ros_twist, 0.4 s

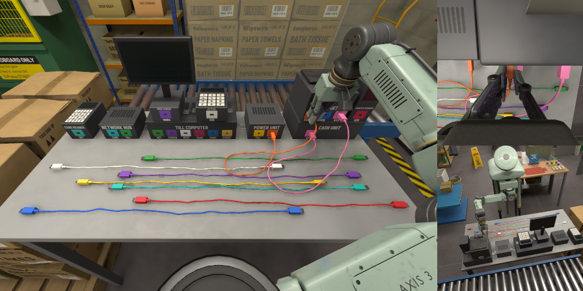R 736 -316 133, 26 0 -97, 0 -100 0, 12. Base. Head 0 45. Camera 237 0 495, 71 0 -71, 0 -100 0

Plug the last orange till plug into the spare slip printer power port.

twist: {linear: {x: 0.000, y: 0.000, z: 0.000}, angular: {x: -0.01, y: 0.01, z: 0.00}}
gripper: {position: 0.022}
cmd_vel: {linear: {x: 0.000, y: 0.000}, angular: {z: 0.000}}
head: {pan: 0.00, tilt: 0.00}
